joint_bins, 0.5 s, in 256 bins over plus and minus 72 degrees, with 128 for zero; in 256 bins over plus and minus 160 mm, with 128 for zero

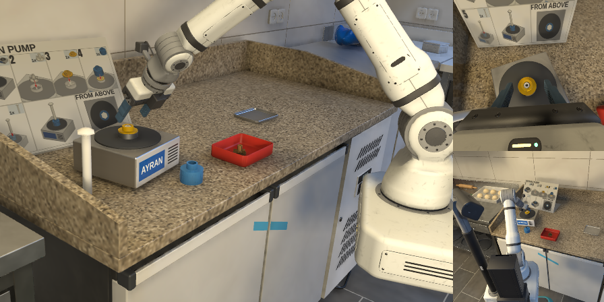R joints -6 33 98 -53 24 -103, 736 -3 150, 56 -27 -78, -44 -90 0, 65. Torso joints 464. Camera 226 1089 535, 22 -90 -36, -96 -27 7

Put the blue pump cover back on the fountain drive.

132 119 135 183 146 87 176 128
